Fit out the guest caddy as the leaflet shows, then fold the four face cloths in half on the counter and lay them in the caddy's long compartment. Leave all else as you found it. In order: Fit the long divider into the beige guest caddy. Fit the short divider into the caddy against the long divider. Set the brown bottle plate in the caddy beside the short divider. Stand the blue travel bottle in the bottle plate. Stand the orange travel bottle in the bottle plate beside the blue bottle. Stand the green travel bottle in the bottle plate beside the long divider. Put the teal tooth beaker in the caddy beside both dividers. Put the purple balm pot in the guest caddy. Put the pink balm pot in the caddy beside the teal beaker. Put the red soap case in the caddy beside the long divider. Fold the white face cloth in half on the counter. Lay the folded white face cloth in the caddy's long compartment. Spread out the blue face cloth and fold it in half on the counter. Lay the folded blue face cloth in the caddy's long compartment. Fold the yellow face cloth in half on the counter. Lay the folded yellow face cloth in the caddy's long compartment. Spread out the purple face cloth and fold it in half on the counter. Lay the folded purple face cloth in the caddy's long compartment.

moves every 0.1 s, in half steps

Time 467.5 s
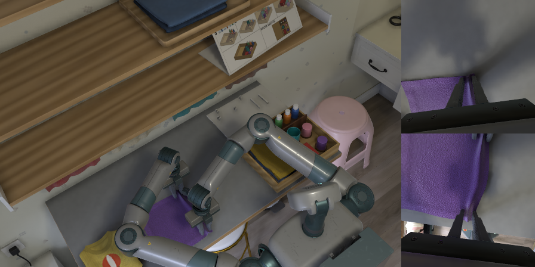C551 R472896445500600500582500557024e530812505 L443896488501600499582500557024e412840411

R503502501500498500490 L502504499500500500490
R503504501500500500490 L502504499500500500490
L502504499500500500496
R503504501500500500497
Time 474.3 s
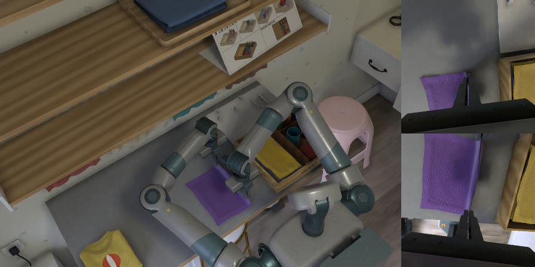C551 R514883475511599508581486557004e566798529 L485883518511599508581487557004e431835446

R462486472506500491500 L460484473505500490500
R460490473506500491500 L460490473505500490500
R462494472506500491500 L459494471506500491500
R460500473506500491500 L460498473506500491500
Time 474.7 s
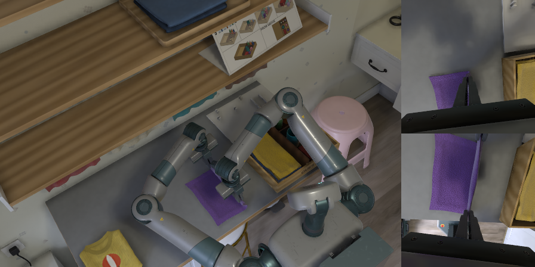C551 R507882471516598512580480556004e556797522 L478882514516598512581480556004e425837437

R462504472506500491500e441502454 L462500472506500491500
R462508472506500491500 L463506474506500491500
R463510474506500491500 L464510475506500491500
R466514476506500491500 L465514477506500491500
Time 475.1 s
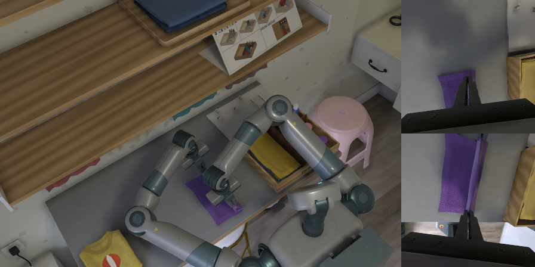C551 R500883466522596515579473555004e546797514 L471883509521596515579474555004e419841428

R470518478506500491500 L468516478506500491500
R473522479506500491500 L471520480506500491500e477524451
R475526482507500493500e455520462 L474522481506500491500
R478528483507500493500 L478526483506500491500
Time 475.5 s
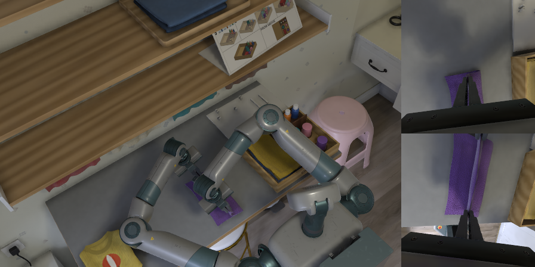C551 R495887463527594519578467554004e538801507 L465887506526595519578468554004e415845420

R482528485506500494500 L482528485505500492500
R488530488505500492500 L487528490505500492500
R492524495 L491522494
R498512497502500496500 L498512497502500496500
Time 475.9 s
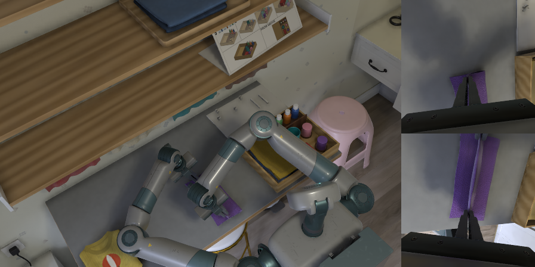C551 R492892461530593521576463553004e532804502 L462892504530593521576463553004e412849414

R501504497 L502504499
hold
hold
R503500501
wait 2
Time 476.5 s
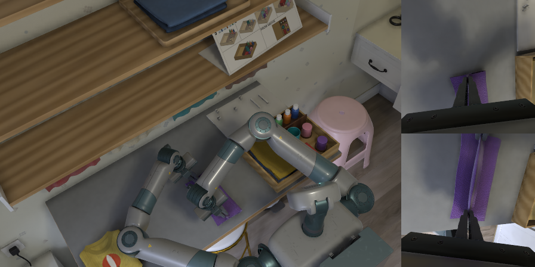C551 R492892461531593522576462553004e531805501 L462892504531593521576463553004e412849413

hold
L504498500
hold
hold
L503498501
R504498500500500500514 L503498501500500500514
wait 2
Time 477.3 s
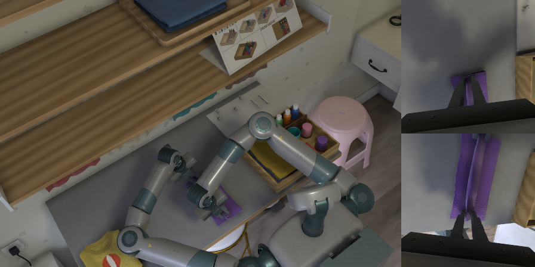C551 R492892461531593522576462553018e531805501 L463892504531593521576463553018e412849413

hold
R502498499
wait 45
R502496499497500507514 L502496499499500506514
R499492498491500515500 L499490498492500514500
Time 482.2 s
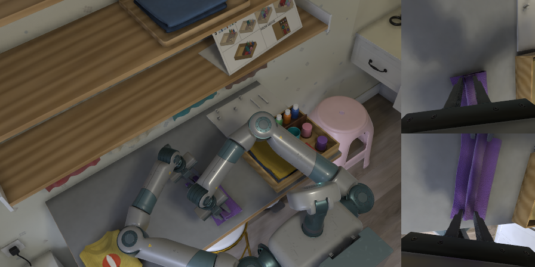C551 R492892461529593521577464553032e531805502 L462892504529593521577464553032e412849414

R498488497484500524515 L498486497486500523519
R501486497479500527500 L502486499482500528500
R502488499480500529515 L504490500480500529514
R504492500480500529500 L504494500478500530500
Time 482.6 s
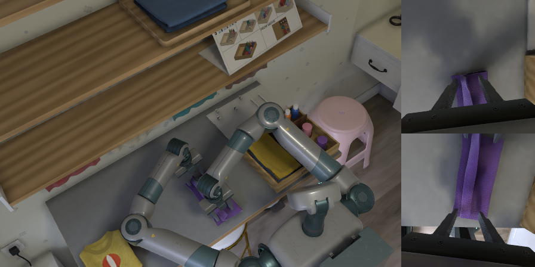C551 R492891461516598512580480556063e539804511 L462891504517598512580480556063e415843421

R503498501482500528511e552506557 L503498501482500528511
R504502500482500525500 L504502500482500525500
R504504500487500517500 L503502501488500519500
R504502500492500510500
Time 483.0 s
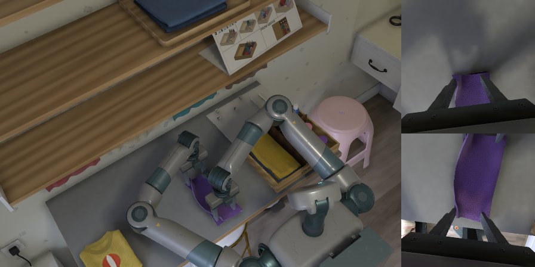C551 R492891461501600501582499557074e547804520 L462891504501600501582499557074e420838430

hold
hold
hold
hold
R497498495 L500498496498500501500
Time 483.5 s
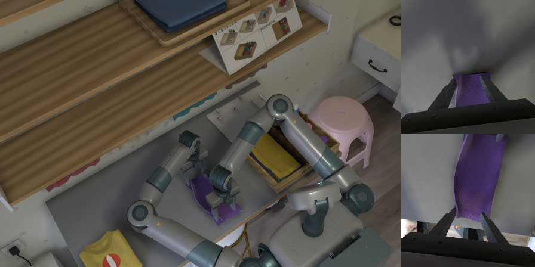C551 R492891461500600500582500557074e548805521 L462891504500600501582499557074e421837431

R490496492 L492496491
R484494486 L484494486498498501500
R481492484 L481490484
R482486483 L483484484
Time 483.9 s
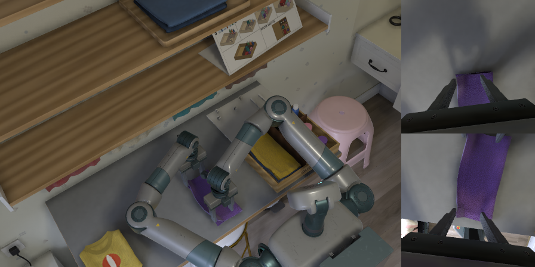C551 R489891459500600500582500557074e546805519 L460890502500600500582500558074e420837429

R484480486 L485480488
R490474492 L490474492
R498472497 L497472495
R502478499
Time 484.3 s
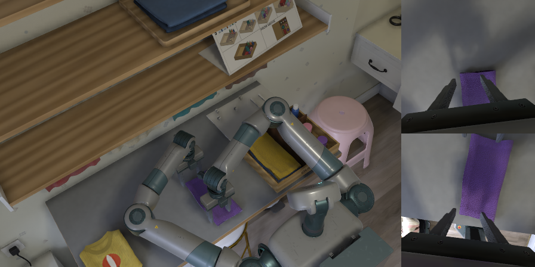C551 R487888457500600500582500557074e545804517 L458887501500600500582500558074e419835427

hold
L503494501
hold
hold
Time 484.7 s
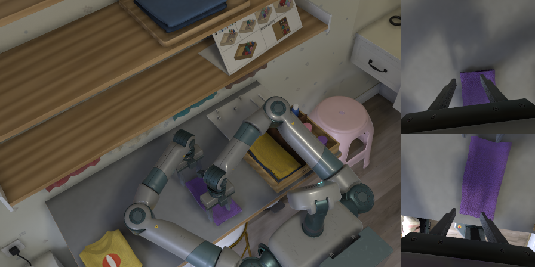C551 R487886457500600500582500557074e545803517 L457886501500600500582500558074e419835427

hold
R506500501500500500497 L507500500500500500497
R510502505499500503500 L512502504499500503489
R518504510498500504492e520500518 L520504506
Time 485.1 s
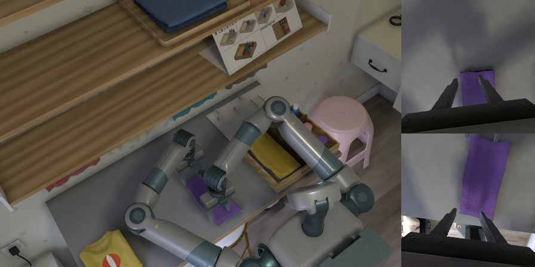C551 R487886458500600500582500557071e546803517 L458886501500600500582501558063e420835428

R526504515498500504481 L528504511498502504489
R530504519496500505500 L533504512496502505500e521482530
R533506520497500507490 L535506516496502505490e525468534
R537506522497500507500 L537506517497500507500
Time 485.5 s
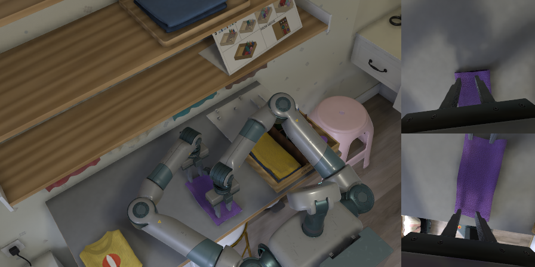C551 R492887461497600498582504557042e551803522 L463887503497600498582504557042e423832432

R537506522497500507490 L539508518497500507490
R536508520496500505500 L538510516497500507500
R536510520496500505500 L538510516496500505500
R534514521 L537512517
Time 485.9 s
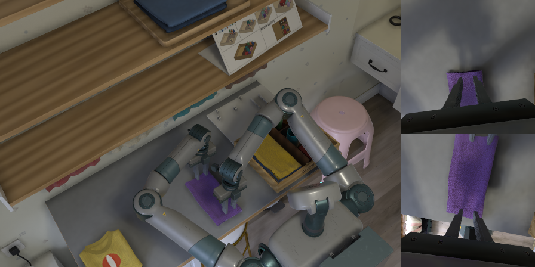C551 R498889464493600496582508557032e558804528 L469889506493600496582508557032e427830439

R534516521 L535514519
R533516520 L532516518
R529514517 L527516517
R523512514 L523512514
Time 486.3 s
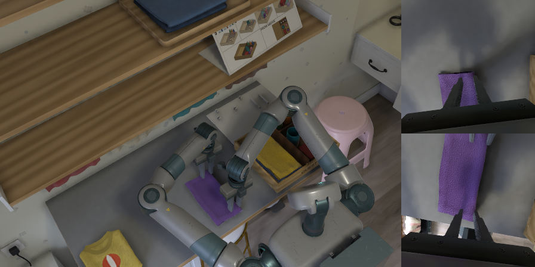C551 R503892468493600495582509557032e563806532 L474892510493600495582509557032e430831444

R517508508 L518508510
R509504504
R506500501
hold
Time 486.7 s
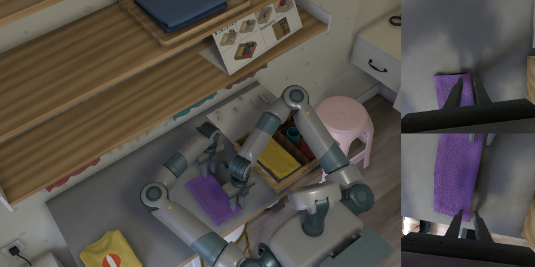C551 R505893469493600495582509557032e565807534 L476893511493600495582509557032e432832446

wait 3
R502500499 L502500499
R501502497 L502502499
R501504497 L502504499
R501506497 L502504499
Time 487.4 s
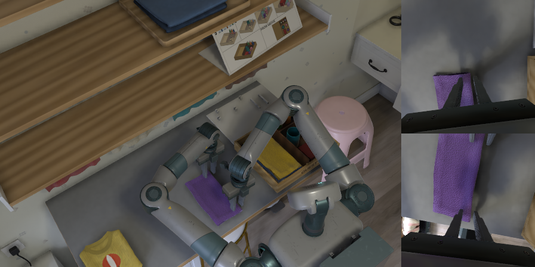C551 R505893469493600496582508557032e565807534 L476893511493600495582509557032e432832446

R502506499 L501504497
R502506499 L501506497
R502504499
R502504499 L502506499
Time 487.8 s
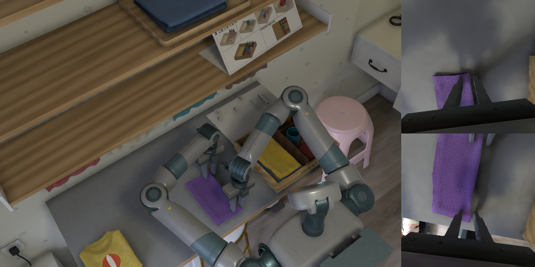C551 R505895469493600496582508557032e564808534 L476895511493600495582509557032e431833446

R501504497 L502504499
R501504497 L502506499
R501504497 L502504499
R502504499500500500493 L502504499500500500493
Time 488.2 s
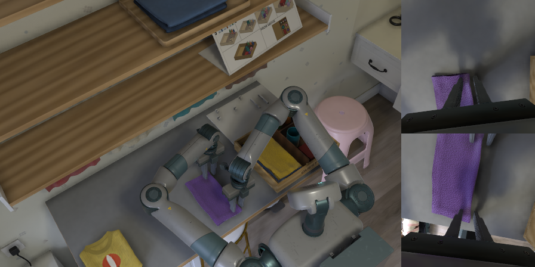C551 R505895469493600496582508557031e564809534 L476895511493600495582509557032e431833446

hold
R503502501500500500486 L503502501500500500490
R506502501 L506502501
R507502503500500500492 L507502503500500500492
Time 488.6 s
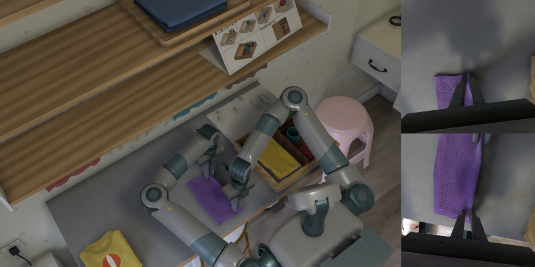C551 R505896469493600495582509557008e564809534 L476896511493600495582509557009e432833446

R508504505 L508502502
R508504505 L507502503
L507502503
R508502505 L507504503
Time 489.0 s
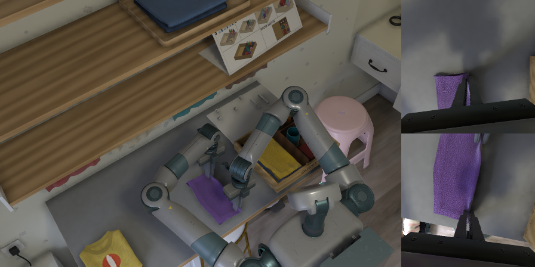C551 R505896469492600495582509557008e565809535 L477896511492600495582509557008e432833447

hold
hold
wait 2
R507496503 L508496502
R508490505 L509488504
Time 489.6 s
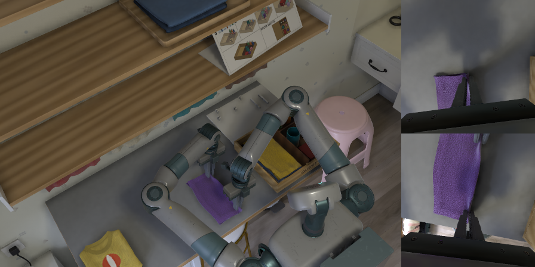C551 R505895470492600495582509557008e566809535 L477895511492600494582510557008e432833447

R510478505 L512476504
R510466505502500499495 L512466504502500499500
R515456505 L513456506
R517452508 L517452508502500499495
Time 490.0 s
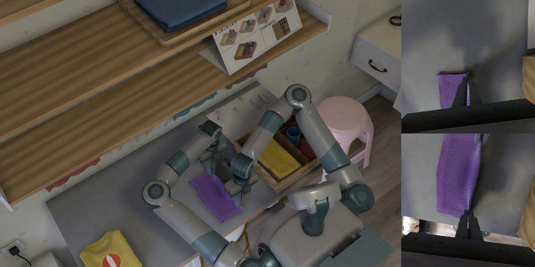C551 R507891471493600496582508557005e568807535 L479891513493600495582509557007e434831448

R524452513 L523452514
R529456517 L530456519
R534460521 L534458521
R535460523e550484512 L536458520e535462523
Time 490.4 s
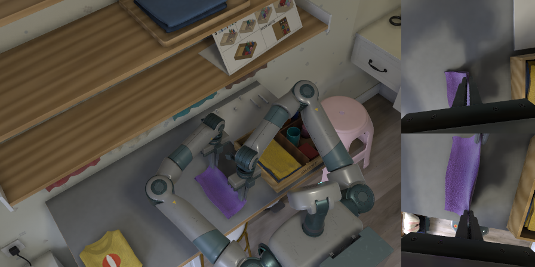C551 R511883474493600496582508557004e575803536 L483883516493600495582508557007e438827451

R534460521e551484511 L536460520e538450519
R536460520e550486509 L534460521e538452519
R537462522e551490511 L536460520
R535462523e551492511 L535462523
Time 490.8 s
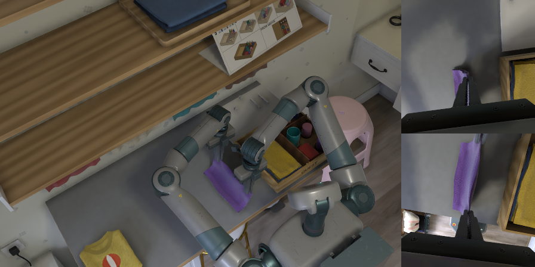C551 R517877478493600496582508557004e584800538 L489877519493600495582508557005e444819454

R538468524e551494511 L538468524
R539472525 L539472525
R542480526 L542480526
R543486528 L545486527
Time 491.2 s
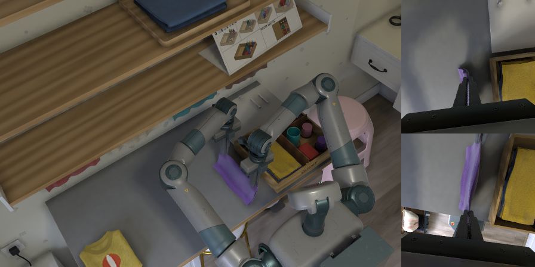C551 R523872482493600496582508557004e593799540 L494872523493600495582508557005e451816459

R546490528 L546490528
R547492530 L547492530
R548492529 L547492530
R547492530e561512512 L547492530503500501500
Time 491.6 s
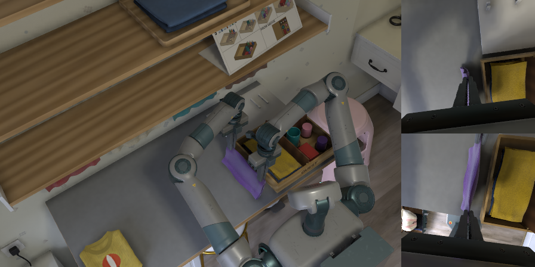C551 R532870488493600495582509557004e603801543 L503870530493600495582508557005e459815464

R546492528e562510509 L546492528
R546494528e561512507 L547492527
R546494528e561518507 L547494527
R547496530501500497500e558520507 L547494530
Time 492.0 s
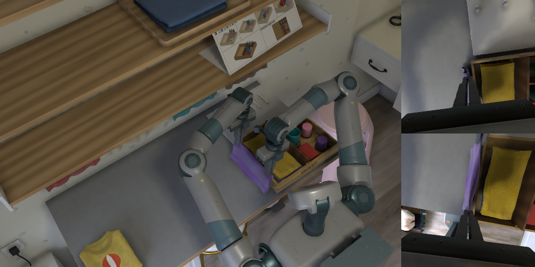C551 R540870494493600496582509557004e614803544 L511869535493600496582508557005e467814469

R547496530e557520505 L547496530502500499500
R546498528502500496500e555518506 L547498530
R546500528e554520504 L546500528502500496500
R546500528502500496500e553520503 L546500528
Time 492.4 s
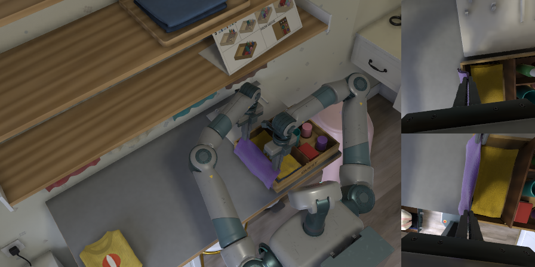C551 R548869499494600496582507557004e624806544 L519869541494600496582507557005e477815473

R547502530502500496500e555522501 L546502528502500496500
R547502530502500496500e554522500 L547502530503502498500
R547506530504500495500e552524501 L547506530505500497500
R546510528e548524498 L546510528505500497500
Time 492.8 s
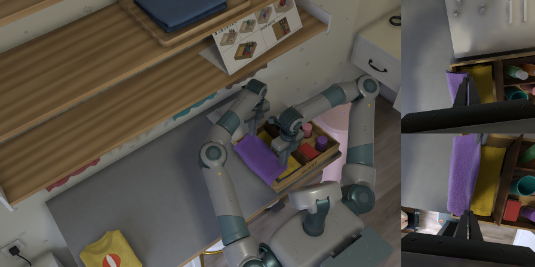C551 R556870505496600497582505557004e634809544 L527870546496600497582505557005e486816477

R543516528504500495500 L545514527504500495500
R540520527506500494500 L542520526506500494500
R539524525505500492500 L539524525506500494500
R538528524505500492500 L538530524506500494500
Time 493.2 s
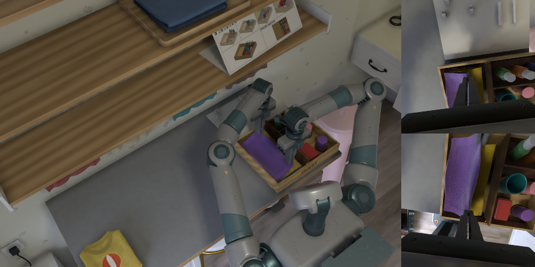C551 R563874510499600499582502557004e641813544 L535874551498600500582502557005e492819479

R534534521 L531534521
R529538517 L529538517
R523540514 L523538514
R518536510 L520538509
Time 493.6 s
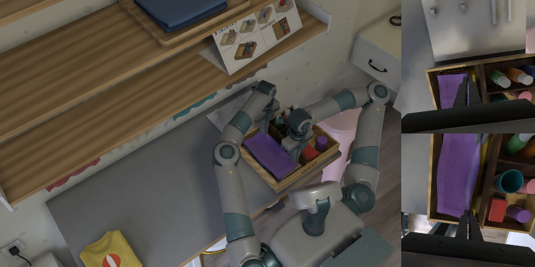C551 R569880514501600500582499557004e646819544 L540880555500600501582500557005e497823481

R513530506e523520500 L513530506
R509522504 L509522504
hold
hold
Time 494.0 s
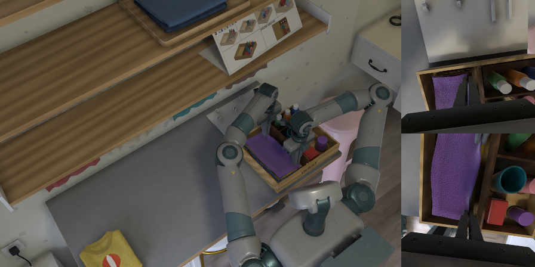C551 R571885515501600500582499557004e649822544 L542885556500600501582500557005e499826482

hold
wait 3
R498498497 L497498495
hold
hold
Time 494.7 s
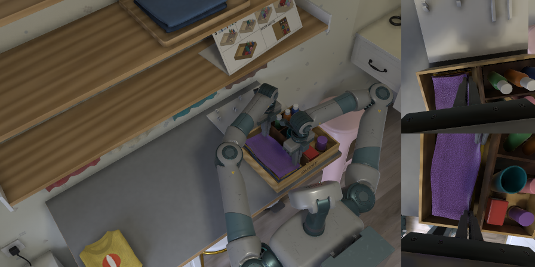C551 R570885515501600500582499557004e649822544 L542885556500600501582500557005e499826482

L500498496499500498500
hold
hold
hold
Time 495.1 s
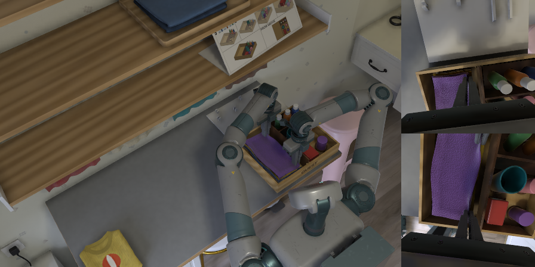C551 R570885515501600500582499557004e649822544 L542885556500600500582500557005e499826482

R500498496500500500518 L498498497500500500518
R500496496 L498496497
R500492496 L498488497
R499488498 L497478495
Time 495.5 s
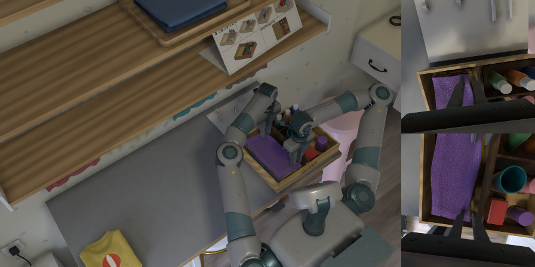C551 R571884515501600500582499557022e649822544 L542884556500600500582500557023e499826482

R498482497 L491466489
R497474495501500502500 L481458481
R496466493 L470452469
R496462493499500503507 L459452460501500502508
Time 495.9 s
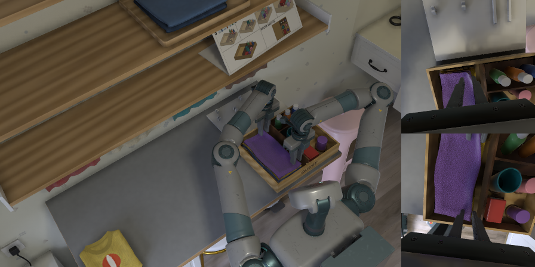C551 R570880514500600501582500557025e649820544 L539877553500600500582500557027e496822481

R498460492 L449458451
R498458492500502500506 L443466448500500500511
R499458491 L439474446
R498460489500500500507e495476491 L437480443497500499512
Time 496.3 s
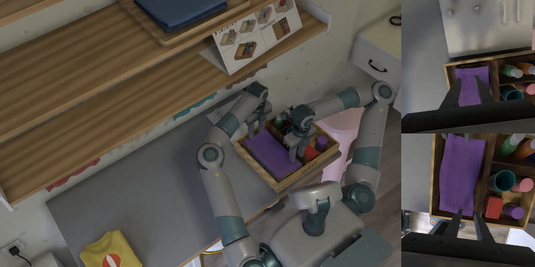C551 R570874514499600500582500557036e648817543 L530872546500600501582500557042e482818476

R502460487 L437484443
R503462486500500500513 L437486443498500501511
R507462484 L437486443500500500500
R510464482499500498512 L438486442500500500510e427490458
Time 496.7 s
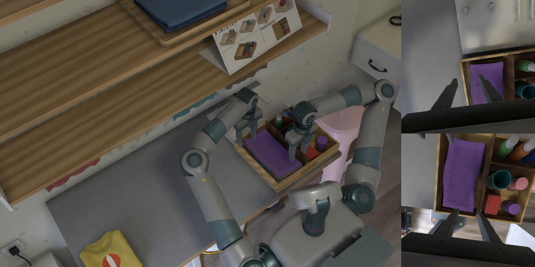C551 R571867512499600500582501557067e649813541 L518870536500600501582500557074e468816470

R512464481 L437486440e431488456
R514466480500500500512 L441484438499500498507
R515466479 L442484437
R515466479502500499512 L446482435498500501508
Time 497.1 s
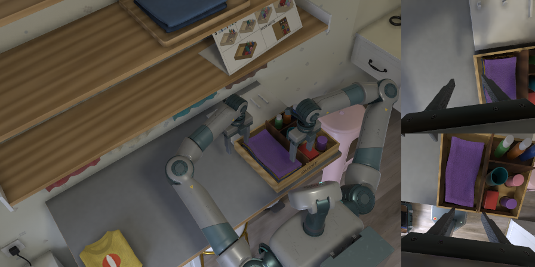C551 R573862509499600500582501557080e650810539 L509868527500600501582499557082e455814461

R515466479 L448482434498500501500
R515468479499500498510 L448482434498500501507
R517470478 L448484434
R519472477500500500507 L446484432500500500508
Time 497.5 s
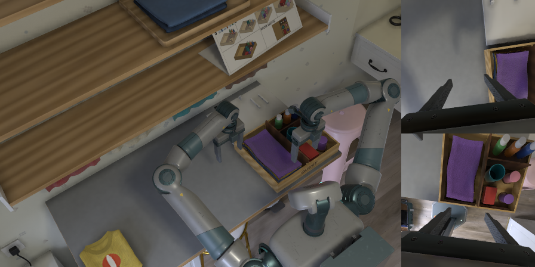C551 R576856505500600500582500557109e651808538 L499865515500600501582500557105e445813452

R522474475e515486486 L446484432
R524476474500500500506e517486485 L446482432499500498508
R524480471 L448482434
R525482473500500500507 L448484434498500501507
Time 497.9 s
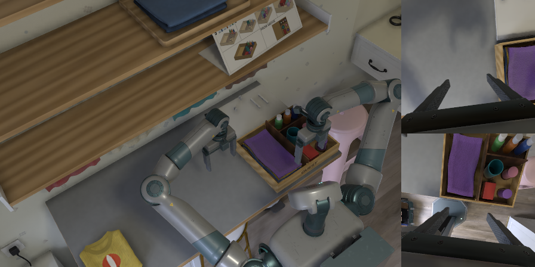C551 R580852501499600500582501557122e654805535 L490862503500600501582499557120e435813442

R525482473 L448484434498500501500e458496439
R525482473500500500504 L449484433498500501506e459496436
R524482474 L452484438e462496439
R520486476 L457486445e469490442
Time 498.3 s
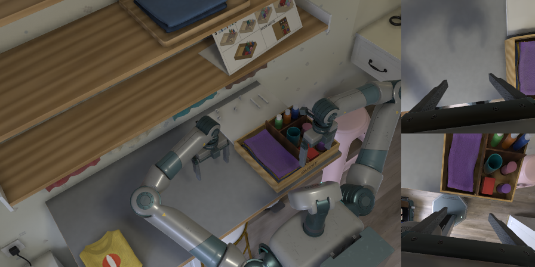C551 R584850498499600500582501557125e658804533 L482860494500600501582500557126e428812431

R516488481 L467490457e478490453
R512492485 L476492468
R508494490 L486494481
hold
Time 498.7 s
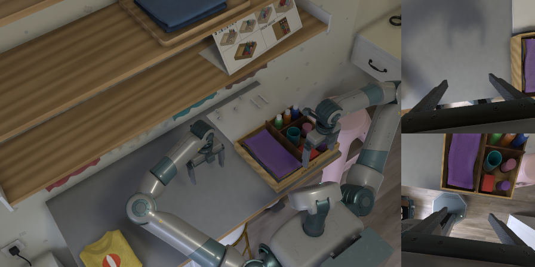C551 R586848495499600500582501557125e659804532 L477858488500600500582500557126e425810424

hold
hold
hold
hold
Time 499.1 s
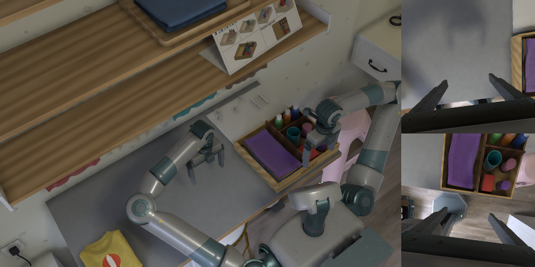C551 R586848495499600500582501557125e659804532 L477858488500600500582500557126e425810424

hold
hold
hold
